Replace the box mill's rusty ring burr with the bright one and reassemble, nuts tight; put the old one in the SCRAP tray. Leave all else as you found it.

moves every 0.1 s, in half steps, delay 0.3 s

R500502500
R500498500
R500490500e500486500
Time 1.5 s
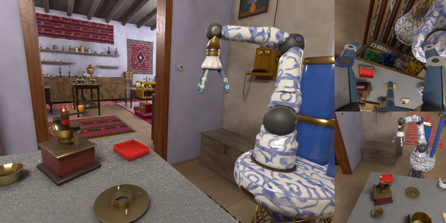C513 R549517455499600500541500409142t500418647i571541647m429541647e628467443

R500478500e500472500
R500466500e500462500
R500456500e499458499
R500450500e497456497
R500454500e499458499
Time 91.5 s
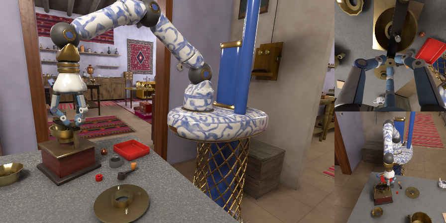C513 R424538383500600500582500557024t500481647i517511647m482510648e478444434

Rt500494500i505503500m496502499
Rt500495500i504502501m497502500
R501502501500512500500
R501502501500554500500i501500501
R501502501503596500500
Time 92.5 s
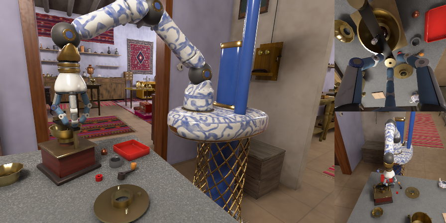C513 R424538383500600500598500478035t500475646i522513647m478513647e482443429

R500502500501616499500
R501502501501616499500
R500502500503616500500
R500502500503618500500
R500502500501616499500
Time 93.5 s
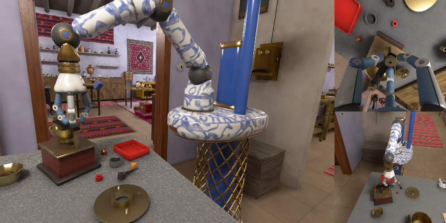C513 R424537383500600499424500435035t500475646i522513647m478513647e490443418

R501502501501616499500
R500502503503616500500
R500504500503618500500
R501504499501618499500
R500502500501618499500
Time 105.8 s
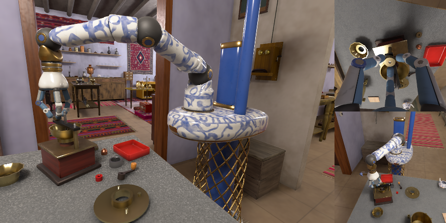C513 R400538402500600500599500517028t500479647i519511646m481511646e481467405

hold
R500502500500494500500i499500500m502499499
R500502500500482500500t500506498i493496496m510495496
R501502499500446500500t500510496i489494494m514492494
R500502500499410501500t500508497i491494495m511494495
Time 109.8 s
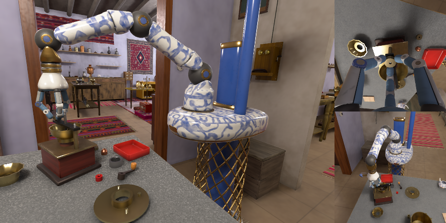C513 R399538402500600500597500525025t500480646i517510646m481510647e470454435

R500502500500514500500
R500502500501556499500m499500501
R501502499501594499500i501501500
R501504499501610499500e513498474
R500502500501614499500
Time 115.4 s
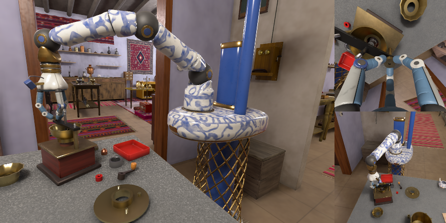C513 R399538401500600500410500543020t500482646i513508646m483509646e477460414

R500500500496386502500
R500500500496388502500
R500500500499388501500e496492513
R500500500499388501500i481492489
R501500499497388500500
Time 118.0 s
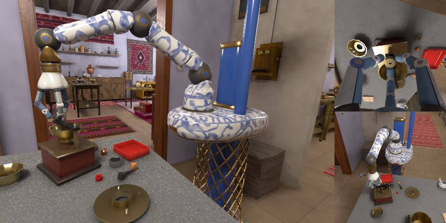C513 R399538402500600500597500526034t500475646i522512646m478513646e470454434

R501502499501610499500
R500502500501614499500
R501502501501614499500e512500475
R501502501501614499500
R500502500504612498500
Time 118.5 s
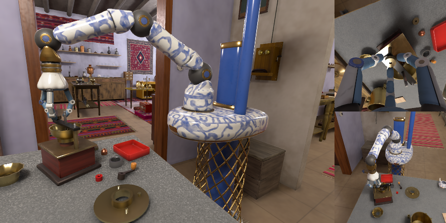C513 R400538401500600500589500455036t500474646i523513647m478513646e472454430

R500502500503612497500
R500502500501612499500
R500502500501612499500
R500502500501614499500
R500502500503614500500
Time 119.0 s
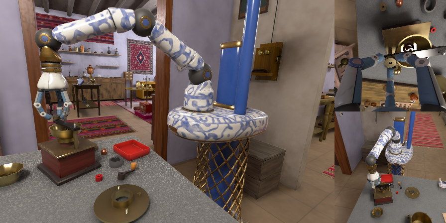C513 R400538402500600500503500400036t500474646i523513647m478513646e474455424

R500502500503612500500e510506474
R500502500501612499500
R500502500501614499500
R500502500501614499500
R500502500501612499500
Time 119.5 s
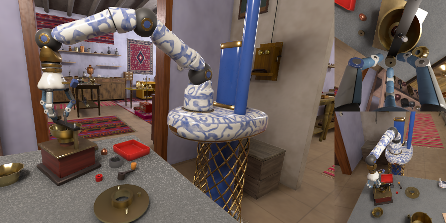C513 R400538401500600500414500449036t500474646i523513647m478513646e476456419

R500502500501612499500
R501502501501614499500e507512477
R501502501501614499500
R500504500501612499500
R500502500501612499500
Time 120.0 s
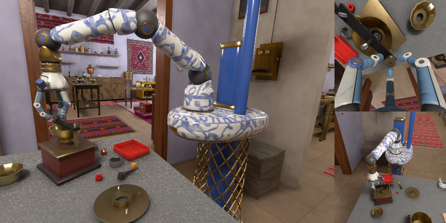C513 R400538402500600500414500551036t500474646i523513647m478513646e478459414

R500502500503614500500
R500502500503612500500
R500502500501612499500
R500502500501612499500e505518483
R500502500501614499500
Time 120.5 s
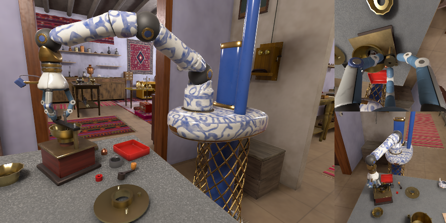C513 R400538402500600500503500600036t500474646i523513647m478513646e479462410

R500502500501614499500t500504500i496498500m504498500
R500502503501612499500
R501502501501596499500t500504500i495498500m504498500
R501502499501552499500t500504500i495498500m504498500
Rt500504500i496497500m504498500
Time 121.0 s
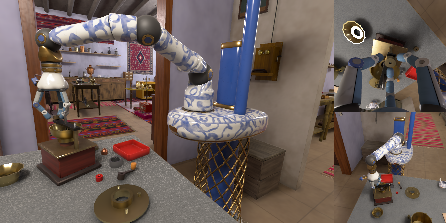C513 R400538402500600499589500546032t500476646i521512647m479512646e480466406

Rt500504500i496497500m504498500
R500504500500500500500t500501499i497498498m503498498
Rt500507496i489494494m510494494
Rt500513493i482490489m517490489
Rt500515493i480489488m520489488
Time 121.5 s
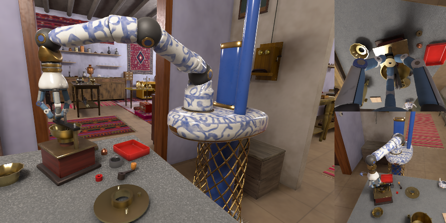C513 R400537402500600500599500513023t500480647i516509647m483510647e480467405

Rm519489489
R500500500500494500500
R500500500500486500500
R500500500499454501500
R500500500499414501500e500490506
R501500501499394501500
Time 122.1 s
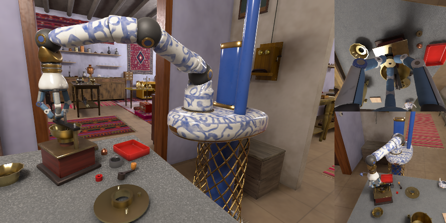C513 R400538402500600500599500517020t500482645i515508646m484509646e480467406

R501500501499388501500
R501500501499386501500
R501500501499386501500
R501500501497388500500e496488513
R501500501497388500500
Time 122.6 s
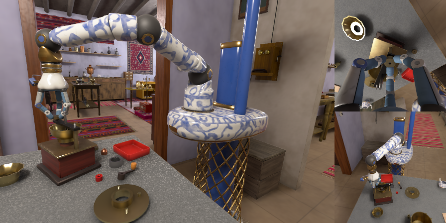C513 R400538402500600500553500585020t500482646i515508646m484509646e480464408

R501500501499388501500i481491489
R501500501499388501500
R501500501499388501500
R502500504499388501500
R502500504497388500500
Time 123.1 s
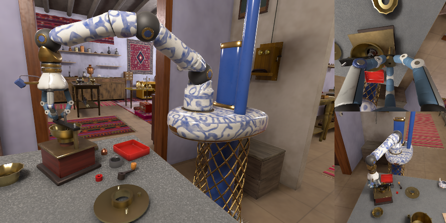C513 R400538401500600500451500587020t500481646i515508646m484509646e478460412

R500500503497388500500e494492516
R500500503499388501500
R500500503499388501500
R499500504499388501500
R499500504499388501500
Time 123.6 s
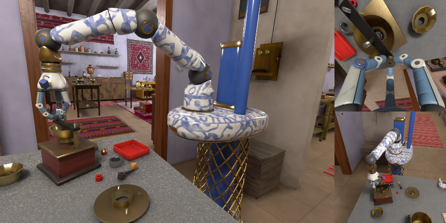C513 R400538401500600500400500501020t500482646i515508646m484509646e477457417

R499500504499388501500
R497500503499388501500
R497500503499386501500
R497500503499388501500i480492488e494498516
R497500503497390500500
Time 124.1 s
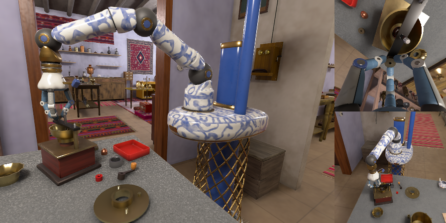C513 R400538401500600500450500413020t500482646i515508646m484509646e475455423

R499500501497388500500
R497500500499388501500
R497500500497388503500
R499500501497388503500
R499500501499388501500
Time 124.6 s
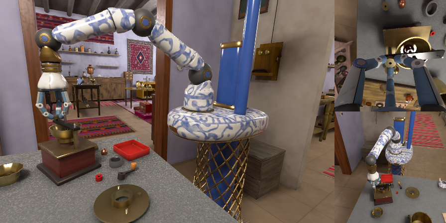C513 R400538402501600500551500414020t500482645i515509646m484509646e473454428

R500500500499388501500
R500500500497392500500t500511495i483491491m516490491e495498514
R500500500497424500500t500505498i493496497m507496497
R500500500500466500500t500499500i501500500m500501500
R500500500500492500500i501500500m500501500
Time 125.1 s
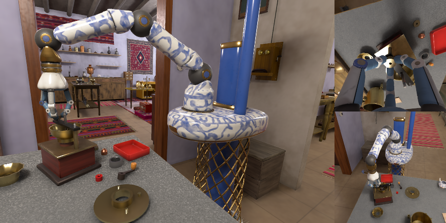C513 R400538402500600500600500501020t500483645i514510646m483509646e471454433

Rt500499500i502501500m499501500
Rt500498499
Rt500496499i504502499m497502499
Rt500495501i505502500m497502500
Rm497502500
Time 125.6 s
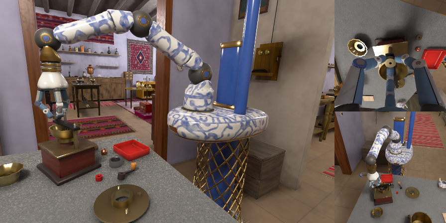C513 R399538402500600500596500526025t500480646i517511646m481511647e470454434

R501502501500510500500
R503502500500552500500t500499500
R501502499503594500500t500499500i501500500
R500502500503610500500
R500502500501612499500
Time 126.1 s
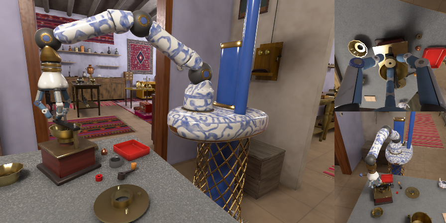C513 R400538402500600499600500510035t500475647i521513646m478513646e471453433

R500502500501614499500
R500502500501614499500
R500502500501612499500
R500502500501612499500e509506476
R501502499503614497500
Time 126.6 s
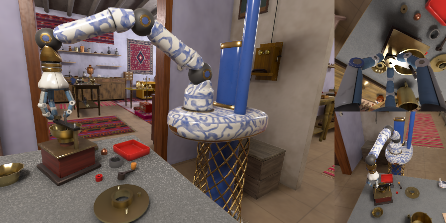C513 R400538402500600500557500418035t500474646i522513646m478513646e473454428

R501502499503614497500
R499502501501612499500
R499502501503612500500
R500502500503614500500
R501502501501614499500
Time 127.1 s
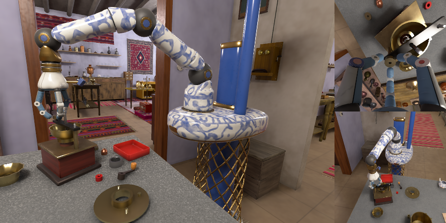C513 R400537402500600500456500410035t500474646i522513646m478513646e475455422

R501502501501612499500e507508477
R500502500501612499500
R500502497501612499500
R501504501501612499500
R500502503503614500500
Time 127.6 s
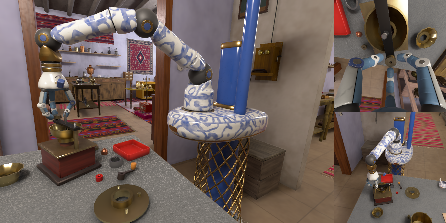C513 R400537402500600500400500496035t500474646i522513646m478513646e477457417

R500502500503614500500
R500502500501614499500e508514480
R500502500501612499500
R500502500503614500500
R500504500501612499500
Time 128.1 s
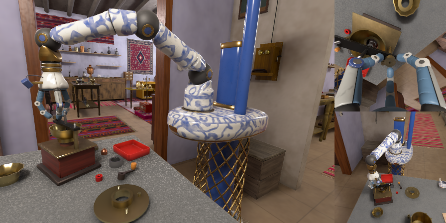C513 R400537402500600500448500586035t500474646i522513646m478513646e479461412

R500502500501614499500
R500502500503614500500
R501502499503612500500e506516481
R501502501501612499500t500503500i498498500m503499500
R500504500501612499500t500505500i496498500m504498500
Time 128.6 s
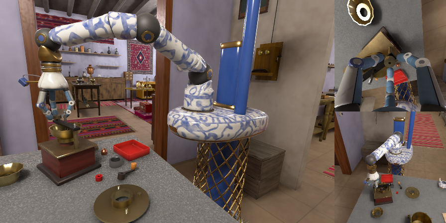C513 R400537402500600500550500587035t500474646i522513646m478513646e480464408

R499502501501602499500t500505500i496498500
R500502500500562500500t500505500i496498500m504497500
R501502501500522500500t500505500i496498500m504497500
Rt500505500i496498500m504497500
R500502500t500500499i496497500m500500499
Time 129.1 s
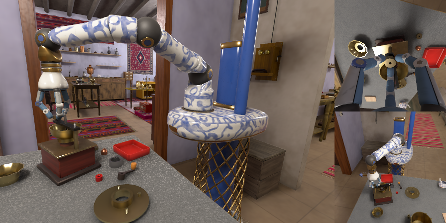C513 R400537402500600500599500514026t500480647i518511646m482511647e480467405

R500502500500498500500t500505498i495497498m506496497
R500502500500492500500t500512495i488493493m514492493
R501502499500478500500t500513494i486492492m516491492
R501502499499442501500
R501502499499406501500e500490506
R503502500499390501500t500513494i485492491m516490491
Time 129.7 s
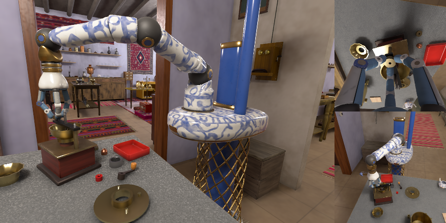C513 R400537402500600500598500517021t500482647i515509646m483510646e480467406

R503502500499386501500t500515493i483491490m518489490
R503500500499388501500t500516492i481490489m520488488
R504500501499388501500i482490489m520489488
R504500501499388501500e499484513
R504500501499386501500i481491489
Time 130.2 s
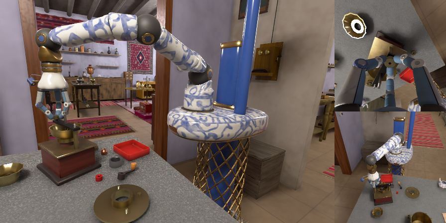C513 R400538402500600500548500588020t500482646i515508646m484509646e480463408

R504500501499386499500
R503500503499386499500
R504500504499388501500i480491488m518487489
R504500504499388501500e499486513
R503500506499386501500
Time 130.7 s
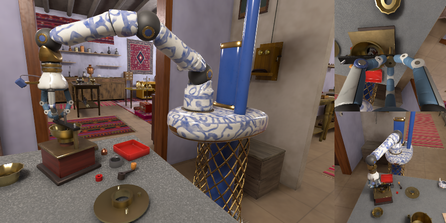C513 R400538401500600500447500585020t500482646i516508646m485510646e478460413

R502500504497388500500
R500500506497388500500
R500500506499386501500
R500500506499386501500
R500500506500388500500
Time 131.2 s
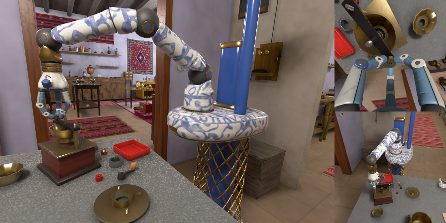C513 R400538401500600499400500496020t500483646i516509646m484510646e477457418

R499500504499388501500e494494516
R499500504499386501500
R497500503499388501500
R497500503499388501500
R497500503499388501500
